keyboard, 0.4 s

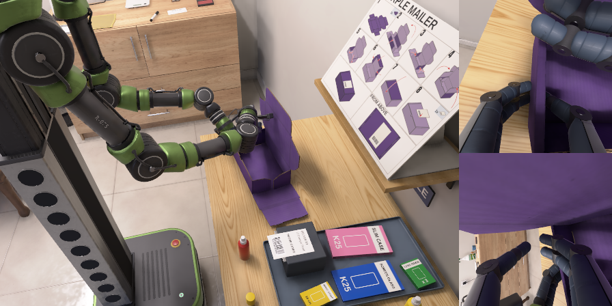R 36 828 1052, 22 66 72, 12 71 -69, 14, tips 0 -16 145, 12 15 146, -12 15 146. L -17 916 1024, 53 85 6, 27 -10 -96, 5, tips 0 8 142, 12 -13 146, -12 -14 146. Base. Camera 945, -5 68 73, 100 8 0

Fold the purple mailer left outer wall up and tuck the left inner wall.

R> a4 f14 w1 q2 L> x5 index 0 1 0
